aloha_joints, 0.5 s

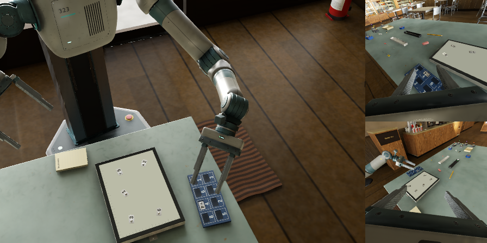R joints 28 58 13 140 -96 88 31, 509 -314 276, 67 47 -58, 44 -87 -21, 128. L joints 53 22 -38 76 -107 60 -31, 823 63 75, 44 -70 -56, -85 -53 0, 70. Torso joints 633. Camera 1358 -358 1116, -57 36 -74, 53 85 0
[0.932, 0.385, -0.660, 1.318, -1.875, 1.052, -0.549, 0.54, 0.485, 1.004, 0.222, 2.438, -1.680, 1.531, 0.537, 1.00, 0.633]

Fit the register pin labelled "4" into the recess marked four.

[0.943, 0.484, -0.619, 1.463, -1.838, 1.137, -0.466, 0.54, 0.485, 1.004, 0.221, 2.437, -1.681, 1.531, 0.536, 1.00, 0.633]
